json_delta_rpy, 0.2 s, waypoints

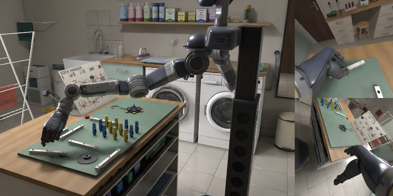R 270 -401 173, 0 0 -100, 71 71 0, 96, tips 15 -12 123, 21 106 124, 4 106 125, -13 107 122, -28 104 102. L 609 608 76, 33 10 -94, 31 -95 0, 13, tips 15 -27 125, 16 -67 125, 6 -44 74, -10 -40 66, -22 -39 60. Base. Camera -248 1390 603, 42 -86 -30, -90 -43 -1

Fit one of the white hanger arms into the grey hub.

{"right": {"position": {"x": -0.4, "y": 0.6, "z": 0.4}, "rotation": {"roll": -0.2, "pitch": -0.2, "yaw": -0.9}}, "left": {"position": {"x": -0.3, "y": 0.1, "z": -8.9}, "rotation": {"roll": -0.2, "pitch": 0.9, "yaw": 0.1}, "grip": 0.15, "thumb": {"thumb_x": 0.1, "thumb_y": 0.8, "thumb_z": -0.9}, "index": {"index_x": -0.1, "index_y": -0.2, "index_z": 0.0}, "middle": {"middle_x": -0.1, "middle_y": 0.0, "middle_z": -1.6}, "ring": {"ring_x": 0.0, "ring_y": -0.1, "ring_z": 0.2}, "little": {"little_x": 0.3, "little_y": 0.0, "little_z": 0.1}}, "base": {"forward": 0.2, "left": -0.7, "turn_left": 0.0}}
